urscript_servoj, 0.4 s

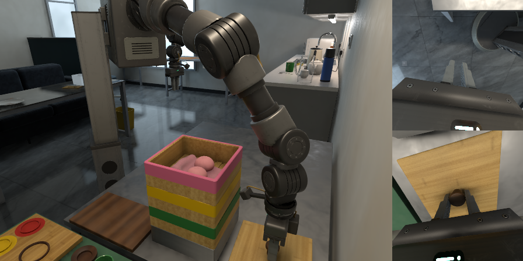R joints 29 79 -93 64 -27 13 -49, 215 -729 36, 0 0 -100, 73 68 0, 33. L joints 86 55 -114 136 -72 -20 105, 329 329 222, -1 0 -100, -90 -44 1, 16. Torso joints 904. Base. Camera -142 -1082 548, 36 85 -38, 92 -40 -1
servoj([0.5092, 1.3707, -1.6281, 1.1252, -0.4633, 0.2285, -0.8467]) # right
rq_move(178) # right
servoj([1.5029, 0.9516, -1.9889, 2.3787, -1.2585, -0.3575, 1.8292]) # left
rq_move(217) # left
set_torso([0.904])
set_base([0.000, 0.000, 0.0000])

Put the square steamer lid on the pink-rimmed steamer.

servoj([0.5615, 1.4722, -1.5964, 1.2465, -0.5443, 0.1973, -0.8615]) # right
rq_move(255) # right
servoj([1.5021, 0.9530, -1.9890, 2.3781, -1.2576, -0.3583, 1.8269]) # left
set_base([0.000, 0.000, 0.0003])
